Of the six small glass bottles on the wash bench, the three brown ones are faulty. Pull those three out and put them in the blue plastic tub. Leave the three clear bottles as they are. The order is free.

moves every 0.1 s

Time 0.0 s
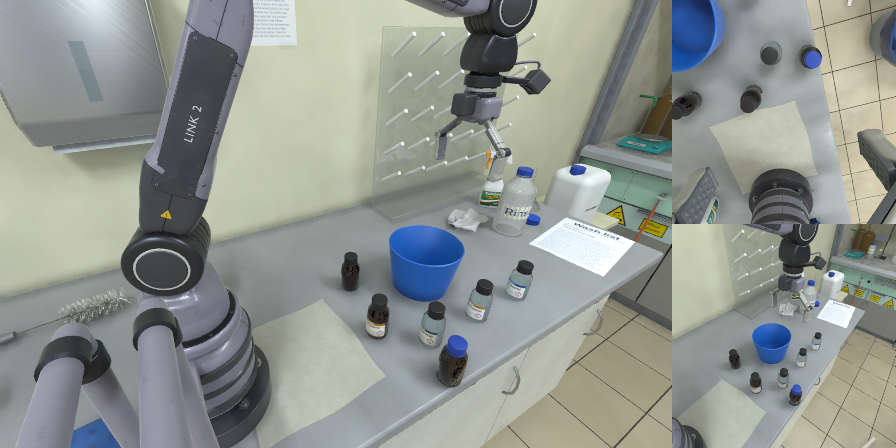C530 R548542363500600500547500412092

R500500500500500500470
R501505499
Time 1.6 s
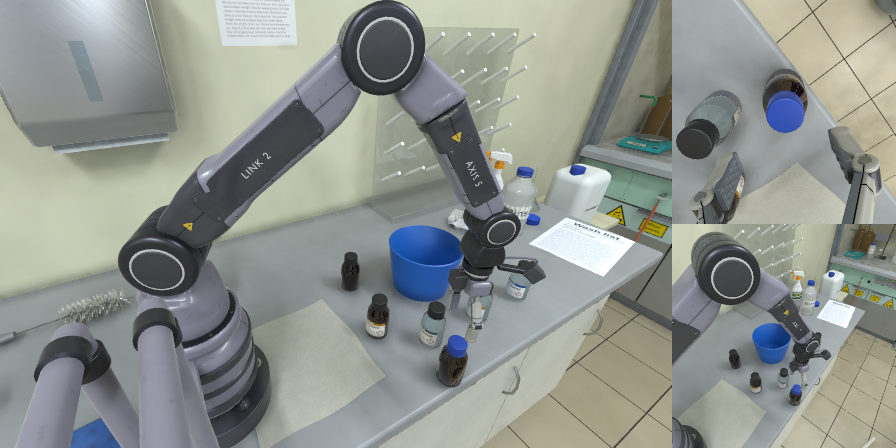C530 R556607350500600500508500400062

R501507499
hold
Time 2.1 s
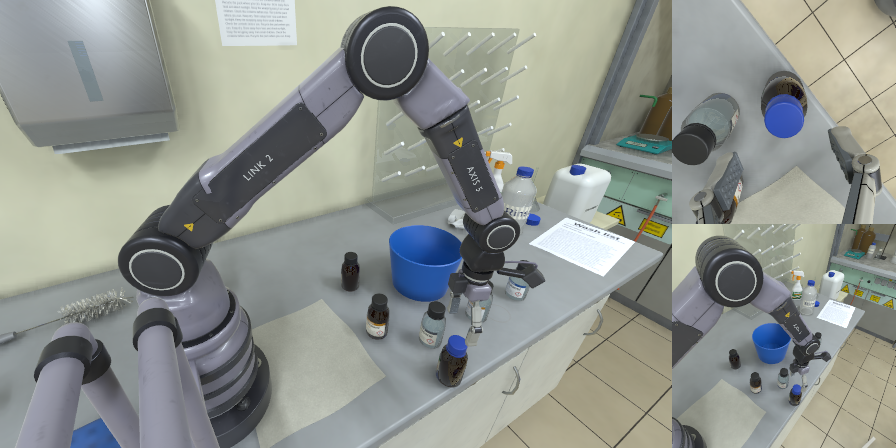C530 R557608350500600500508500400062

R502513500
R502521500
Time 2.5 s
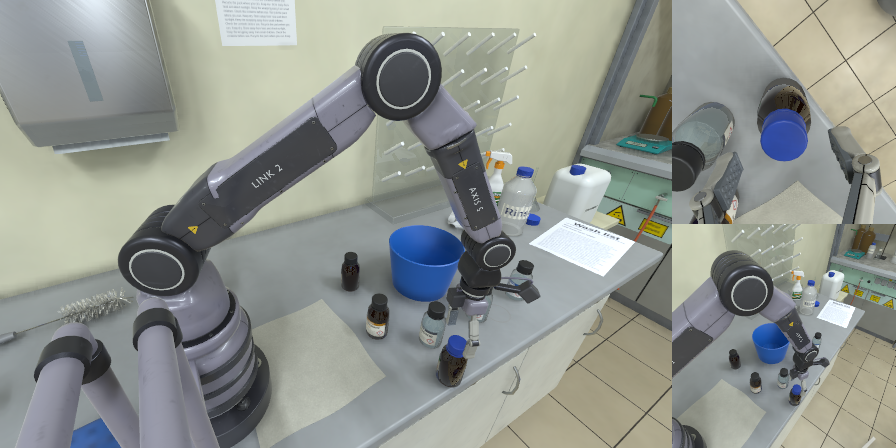C530 R557616350500600500508500400062

R500516500
hold
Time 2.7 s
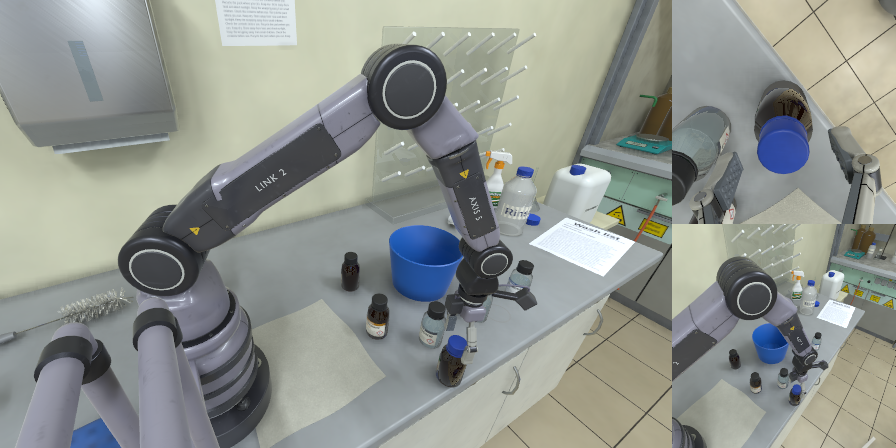C530 R557620350500600500508500400062

R500502500
R500500500
hold
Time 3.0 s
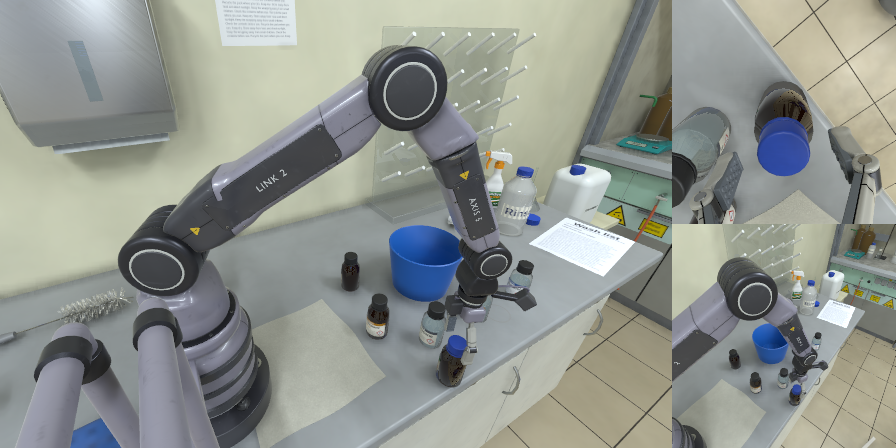C530 R557620350500600500508500400062

R500500500500501500460
R500500500500501500460
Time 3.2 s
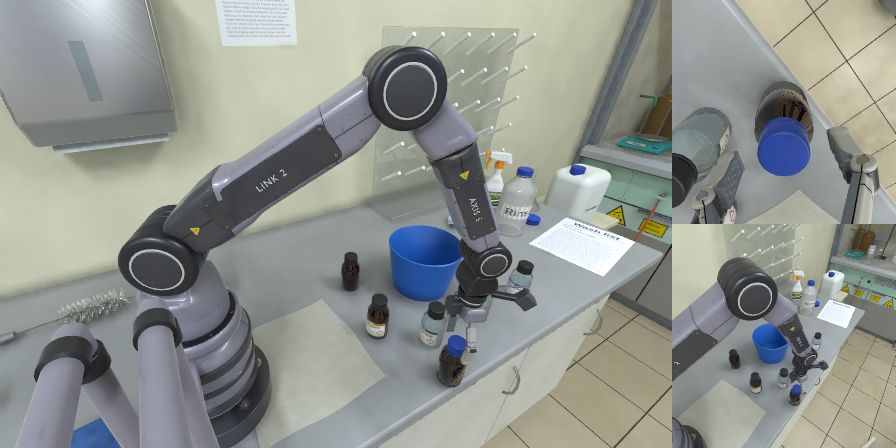C530 R557620350500600500507500400058

R500500500500500500460
R500500500500500500460
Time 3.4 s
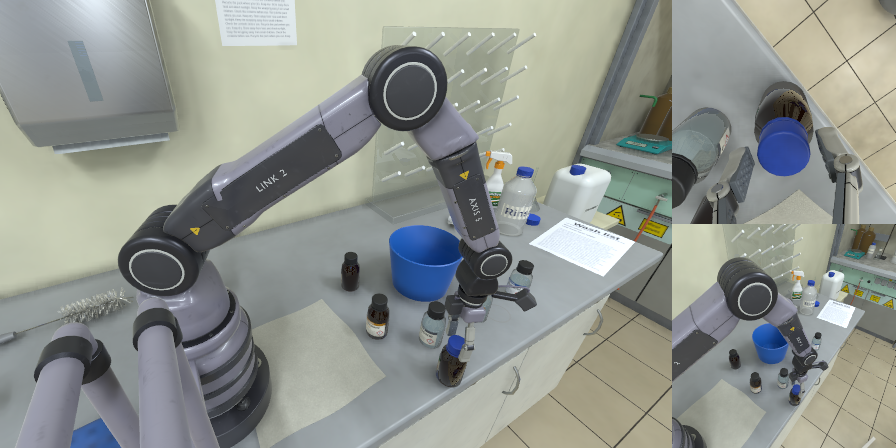C530 R557620350500600500507500400046

R500500500500500500460
R500500500500500500463
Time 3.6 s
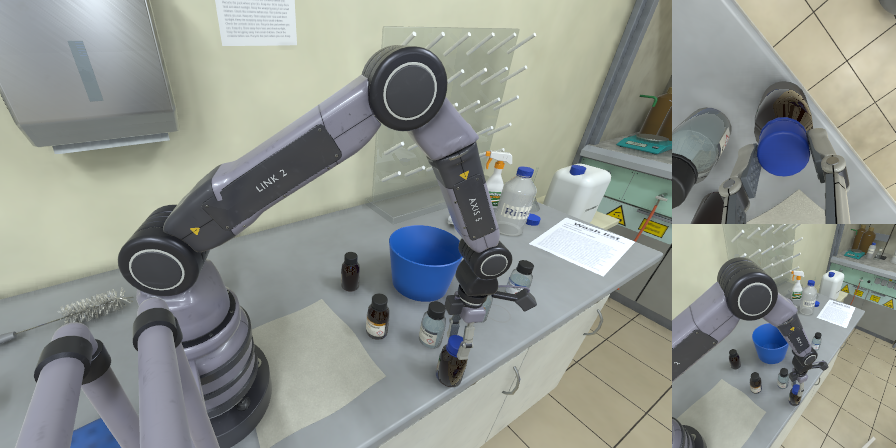C530 R557620350500600500507500400034

hold
hold
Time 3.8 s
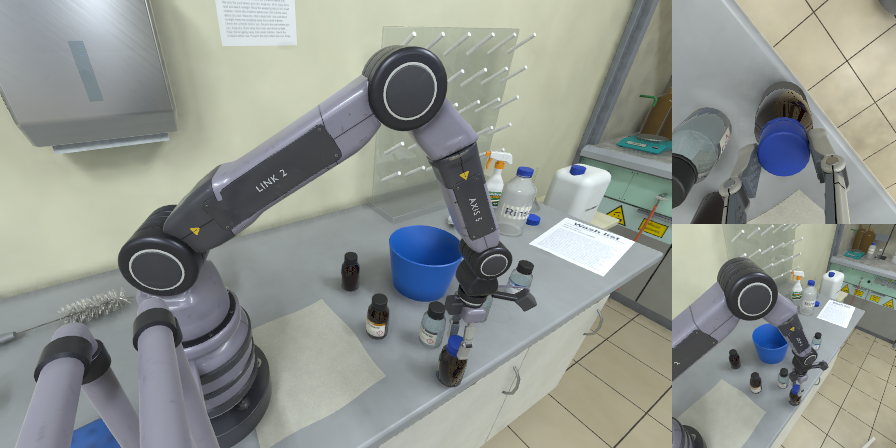C530 R557620350500600500507500400034

R500499500
R500492500
R500482500
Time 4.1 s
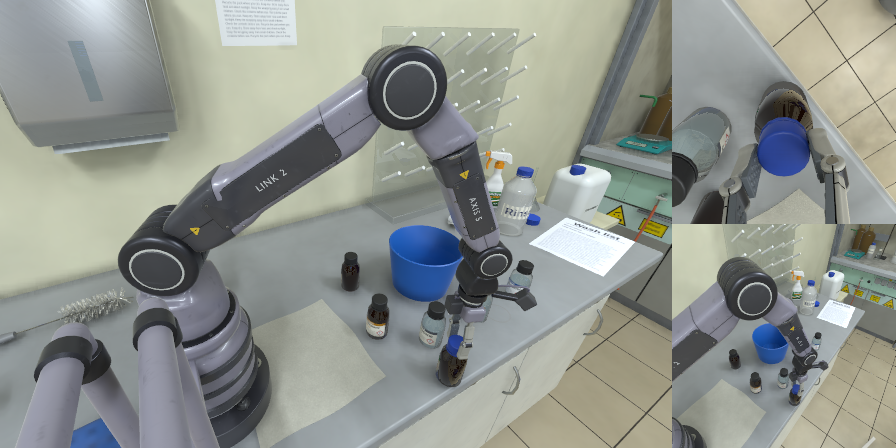C530 R557619350500600500507500400034

R501466500
R501453501
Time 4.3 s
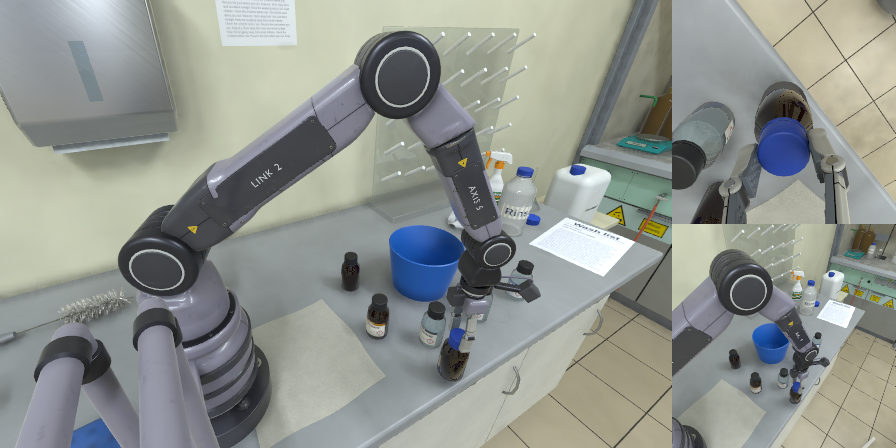C530 R557613350500600500507500400034

R502447506
R502447513500501500500
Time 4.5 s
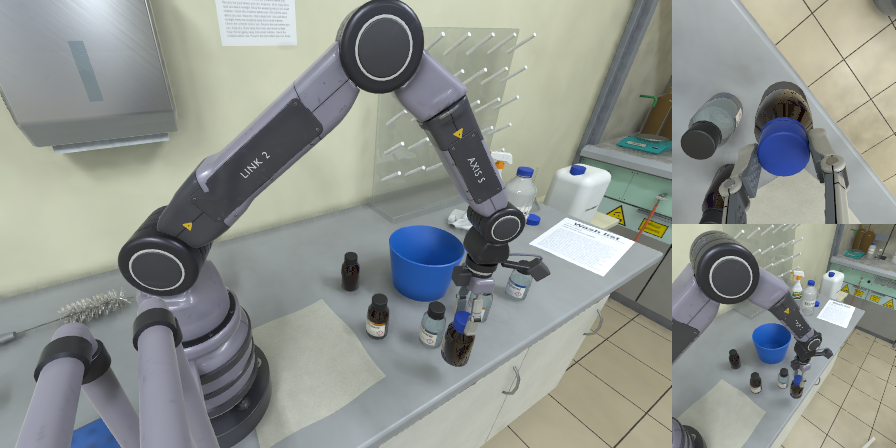C530 R557604350500600500507500400034

R503452524500502500500
R505458534500502500500
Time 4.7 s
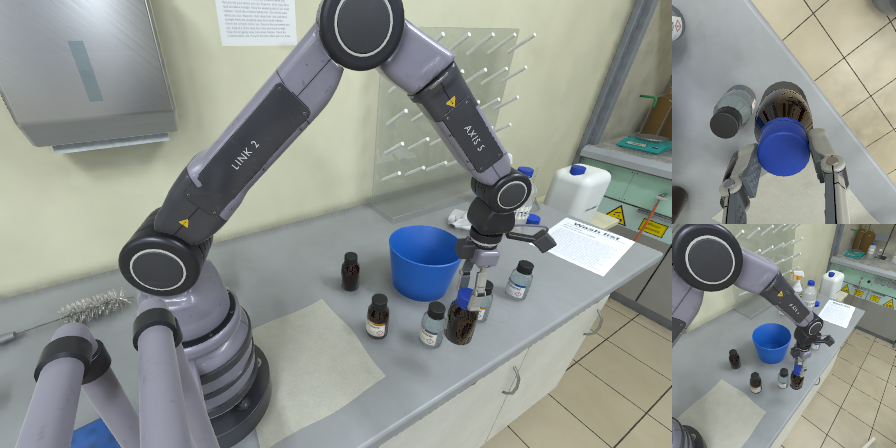C530 R558591355500600500506500400034

R506467543
R507475548500501500500
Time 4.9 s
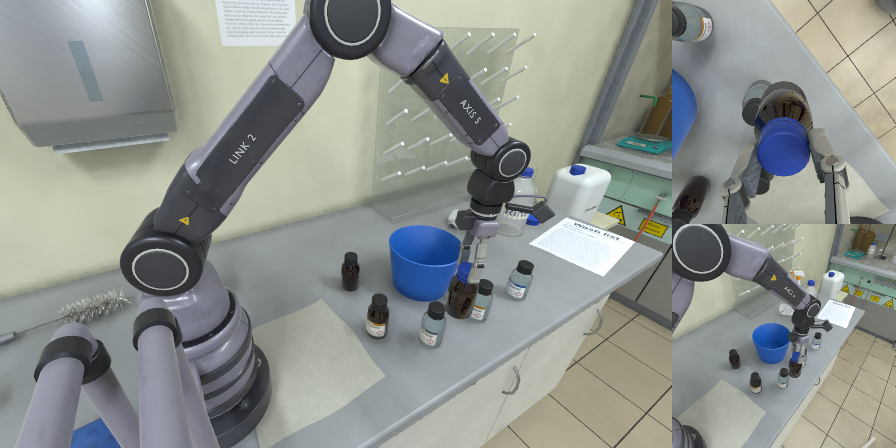C530 R559585361500600500505500400034

R508483552500502500500
R508488554
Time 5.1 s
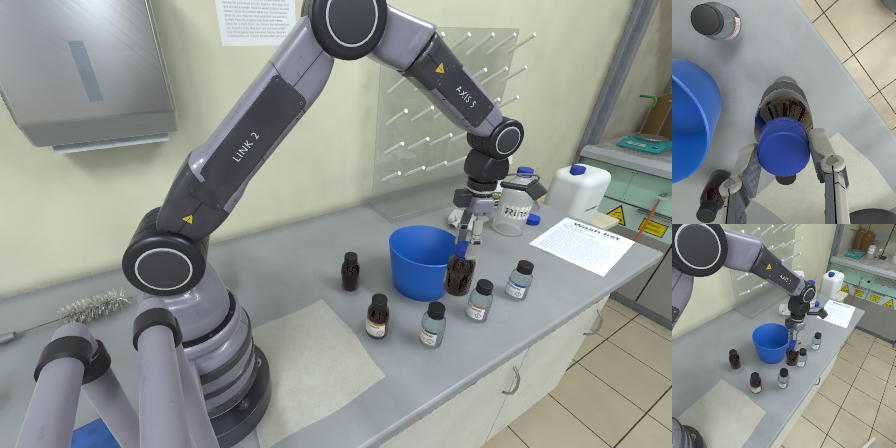C530 R561580374500600500504500400034

R508492555500502500500
R508496555
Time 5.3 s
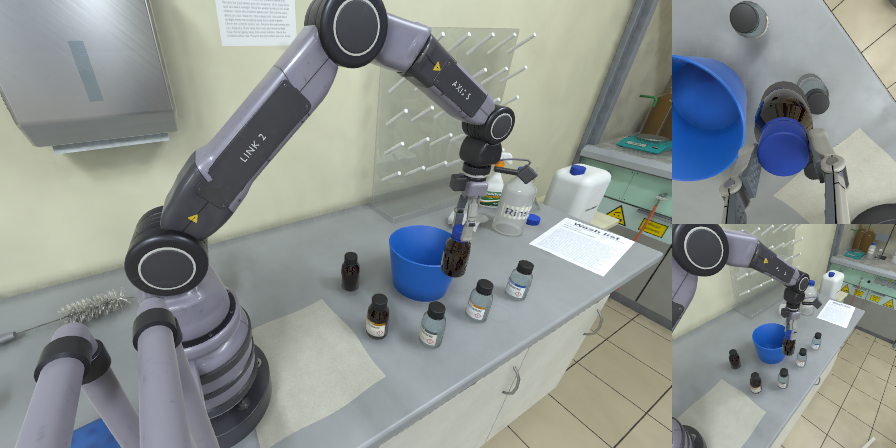C530 R563578386500600500503500400034

R508500555501502500500
R507503555
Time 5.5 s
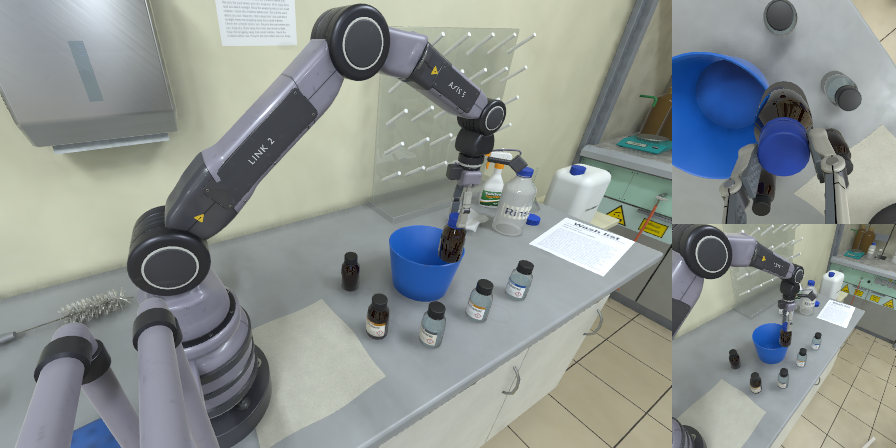C530 R565578397499600500501500400034

R507507553
R507510549500500499500
